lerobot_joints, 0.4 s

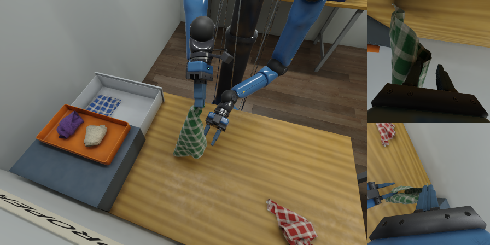R joints -22 24 133 -4 -106 117, 560 -36 428, 73 22 -64, 68 -23 69, 2. L joints -35 -8 101 -48 -33 51, 543 5 164, 94 -16 -31, 17 99 0, 40. Torso joints 750. Base. Camera 909 60 885, -49 -22 -84, -35 94 -4
{"right_j1.pos": -22.3, "right_j2.pos": 23.6, "right_j3.pos": 132.5, "right_j4.pos": -4.2, "right_j5.pos": -106.2, "right_j6.pos": 117.2, "right_grip.pos": 2, "left_j1.pos": -34.5, "left_j2.pos": -7.7, "left_j3.pos": 101.3, "left_j4.pos": -48.1, "left_j5.pos": -32.5, "left_j6.pos": 51.1, "left_grip.pos": 42, "t1.pos": 750.1, "forward.pos": 0.0, "left.pos": 0.0, "turn_left.pos": 0.0}

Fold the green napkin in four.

{"right_j1.pos": -22.3, "right_j2.pos": 23.6, "right_j3.pos": 132.5, "right_j4.pos": -4.2, "right_j5.pos": -106.2, "right_j6.pos": 117.2, "right_grip.pos": 3, "left_j1.pos": -35.7, "left_j2.pos": -7.2, "left_j3.pos": 100.8, "left_j4.pos": -49.3, "left_j5.pos": -33.3, "left_j6.pos": 52.5, "left_grip.pos": 36, "t1.pos": 750.1, "forward.pos": 0.0, "left.pos": 0.1, "turn_left.pos": 0.0}
